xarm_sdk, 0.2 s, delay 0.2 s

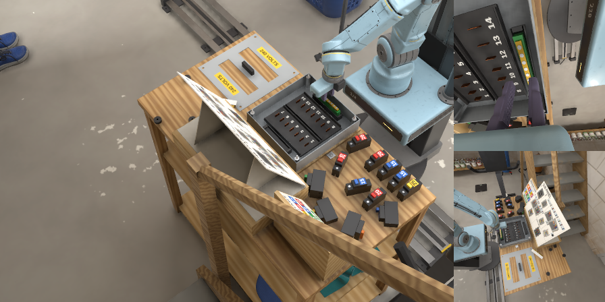R 363 -1 96, 0 -1 -100, -100 -1 0, 22. Base. Camera 1256 812 1613, -27 -47 -84, -81 59 -6
arm.set_servo_cartesian([363.1, -0.6, 95.9, 179.9, -0.6, -89.5])
arm.set_gripper_position(260)
base.move(0.0, 0.0, 0.0)

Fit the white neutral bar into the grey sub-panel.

arm.set_servo_cartesian([363.1, -1.2, 124.1, 179.7, -0.6, -89.4])
base.move(0.0, -0.1, 0.0)
